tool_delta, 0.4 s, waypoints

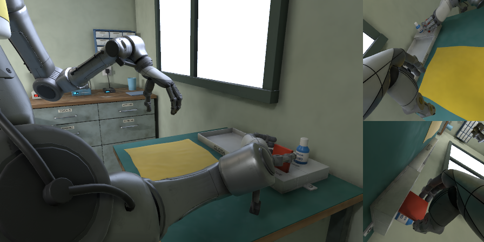R 250 244 551, 89 16 43, -43 2 90, 51, tips 13 14 134, 25 81 136, 6 81 136, -11 76 131. L -72 181 774, 0 100 0, -96 0 29, 77, tips 11 -5 134, 25 -97 135, 6 -98 135, -11 -98 131. Base. Camera 320, 0 28 96, 100 0 0

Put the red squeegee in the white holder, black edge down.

R511500499500499500485t500511499i500493499m500496499r500500500 L500500500500500500501t500500500m500500500r500501500 B500500500
